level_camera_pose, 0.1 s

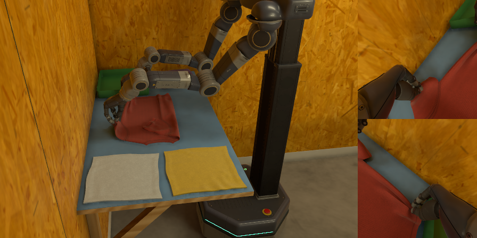R -254 728 1494, -6 100 -1, -99 -6 -15, 0, tips 17 38 125, 23 52 126, 8 50 126, -13 46 121, -28 49 109. L -275 703 1221, -6 100 1, 97 6 -24, 0, tips 12 -44 124, 21 -45 124, 2 -53 126, -12 -47 122, -27 -49 109. Base. Camera 1564, 0 50 87, 100 1 0
R436682623494600499401494485000t500500500i500500500m500500500r500500500l500500500 L431676555494600501597506476000t500500500i500500500m500500500r500500500l500500500 B500500500

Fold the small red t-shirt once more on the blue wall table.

R438680624491600499402491485000t502536482i496480491m497488493 L435672556491600502598509483000t507469484i498514493m502512494
